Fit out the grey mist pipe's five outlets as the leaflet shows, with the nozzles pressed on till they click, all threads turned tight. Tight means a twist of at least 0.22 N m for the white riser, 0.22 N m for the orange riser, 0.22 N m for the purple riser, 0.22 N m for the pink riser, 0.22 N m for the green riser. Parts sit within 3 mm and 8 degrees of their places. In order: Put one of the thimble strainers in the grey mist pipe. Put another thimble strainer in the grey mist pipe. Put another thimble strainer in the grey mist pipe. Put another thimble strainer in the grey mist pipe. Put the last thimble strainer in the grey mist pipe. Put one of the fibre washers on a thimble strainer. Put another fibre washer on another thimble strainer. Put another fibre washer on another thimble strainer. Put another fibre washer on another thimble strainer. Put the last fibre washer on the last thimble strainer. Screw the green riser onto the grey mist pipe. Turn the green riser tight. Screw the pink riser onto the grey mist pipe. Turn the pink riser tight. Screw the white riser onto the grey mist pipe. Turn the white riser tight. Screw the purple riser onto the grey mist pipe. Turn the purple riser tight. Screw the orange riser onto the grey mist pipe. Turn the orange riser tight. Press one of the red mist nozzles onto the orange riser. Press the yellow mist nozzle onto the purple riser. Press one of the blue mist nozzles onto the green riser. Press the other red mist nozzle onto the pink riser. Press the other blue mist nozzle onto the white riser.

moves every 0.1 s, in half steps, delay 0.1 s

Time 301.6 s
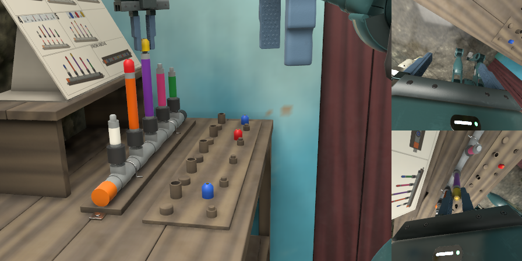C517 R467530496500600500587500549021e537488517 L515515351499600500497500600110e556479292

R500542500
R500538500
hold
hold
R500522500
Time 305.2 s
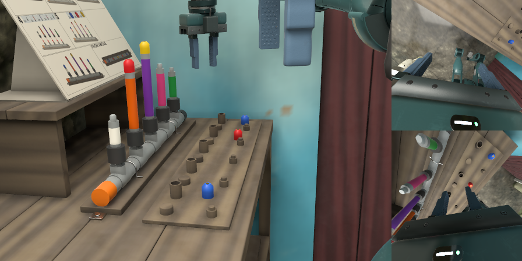C517 R502547528500600500587500549041e574504542 L515515351499600500497499600110e556479292

R557568554
R557568554
R557570554
R556572552e555526497
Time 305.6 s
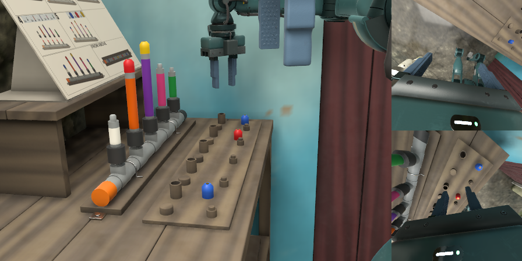C517 R515563540501600500587500549041e589511544 L515515351499600500497500600110e556479292

R551570549e549526496
R546566544
R533554533
R519538518
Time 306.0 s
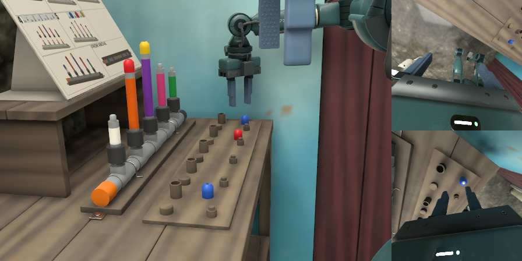C517 R526578550501600500587500550041e600515544 L515515351499600500497500600110e556479292

R508518506
R500506502
hold
hold
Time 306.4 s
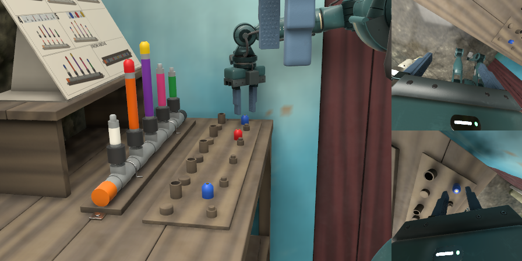C517 R529583553501600500587499549041e602516544 L515515351499600500497500600110e556479292

R500500500
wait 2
R500518500
R500536500
R500536500
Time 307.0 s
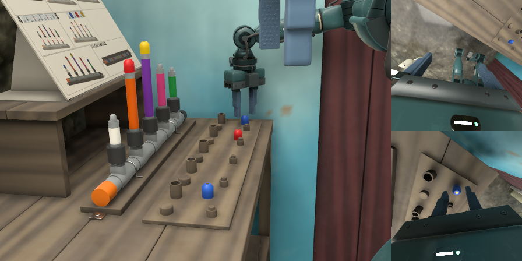C517 R529586553501600500587499549041e601516544 L515515351499600500497500600110e556479292

R500526500
R502514500
hold
hold
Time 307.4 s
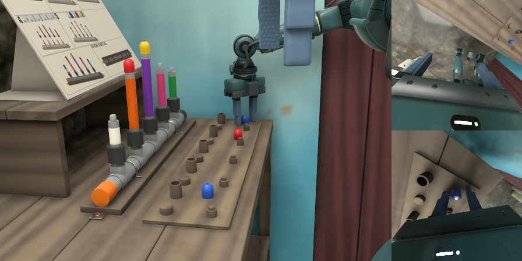C517 R529591553501600500587499549041e600515544 L515515351499600500497500600110e556479292

R498498500500500500460
hold
hold
hold
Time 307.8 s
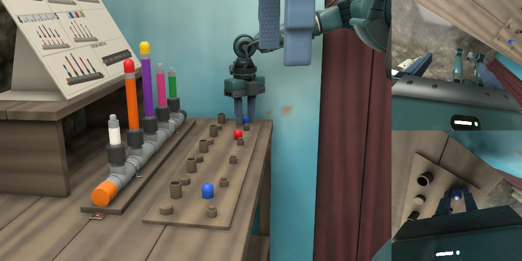C517 R529591553501600500587499549026e600515544 L515515351499600500497500600110e556479292

hold
hold
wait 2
R496476499
R489450497
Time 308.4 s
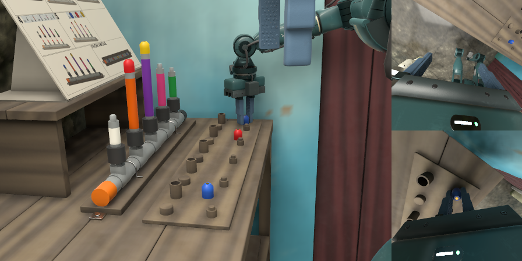C517 R529590553501600500587499549021e600515544 L515515351499600500497500600110e556479292

R469428493
R451418492
R440414490
R435416489
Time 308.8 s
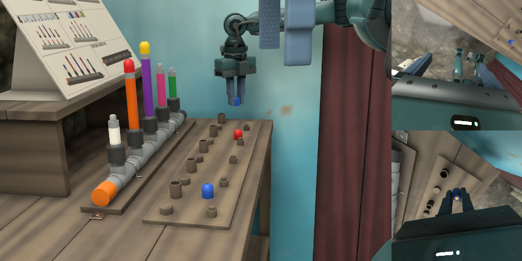C517 R520574552501600500587499549021e596513544 L515515351499600500497500600110e556479292

R434418490
R434418490
R431420488
R429422489e423456482
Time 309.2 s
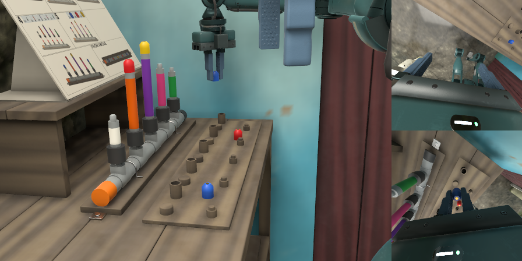C517 R506556549501600500587499549021e582508544 L515515351499600500497500600110e556479292

R425428488
R421434489
R420462487
R425488488
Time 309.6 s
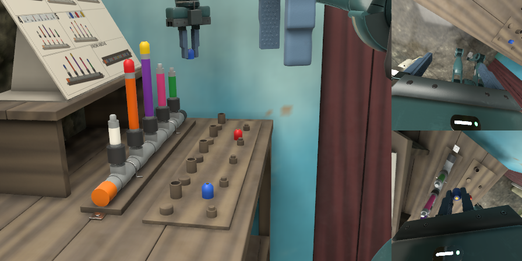C517 R489540547501600500587499549021e564498538 L515515351499600500497500600110e556479292

R445514493
R468528496
R485524500
R496514501
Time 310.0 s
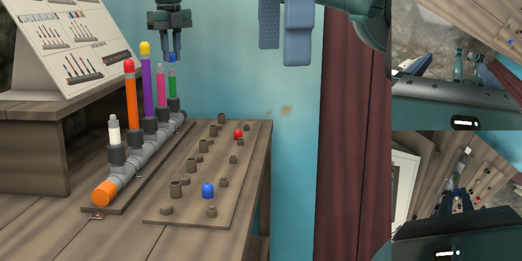C517 R478544545501600500587499549021e552496532 L515515351499600500497500600110e556479292

R500506500
R500504500
R500502500
hold
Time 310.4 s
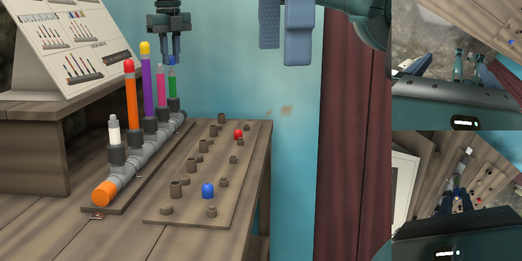C517 R478545545501600500587499549021e551497532 L515515351499600500497500600110e556479292

hold
R500502500
R500506500
R500512500
R500518500
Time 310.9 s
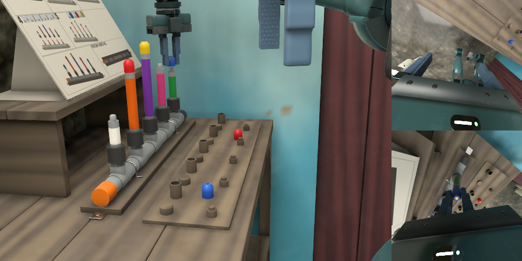C517 R478546545501600500587499549021e551497532 L515515351499600500497500600110e556479292

R500524500
R500530500
R500536500
R500542500
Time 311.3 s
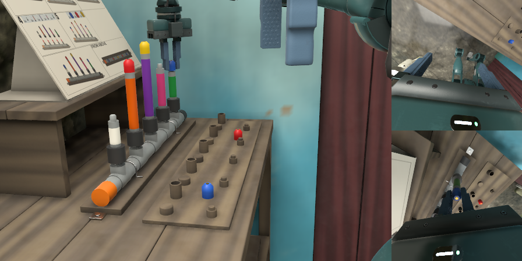C517 R478549545500600501587500549021e552498532 L515515351499600501497499600110e556479292

R500536500
hold
hold
R500522500
R500510500
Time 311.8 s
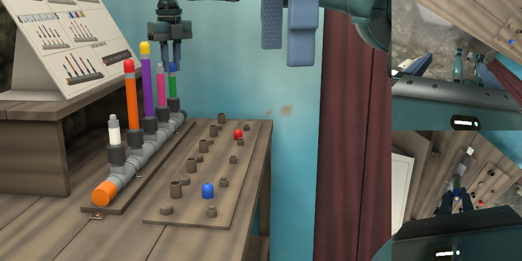C517 R478550545500600501587500549021e552499532 L515515351499600501497499600110e556479292

R500504500
R500498500
R500496500
R500494500
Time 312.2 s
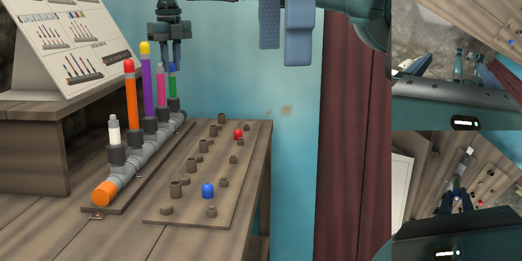C517 R478550545501600500587499549021e552499532 L515515351499600500497500600110e556479292

hold
hold
R500494500500500500519
hold
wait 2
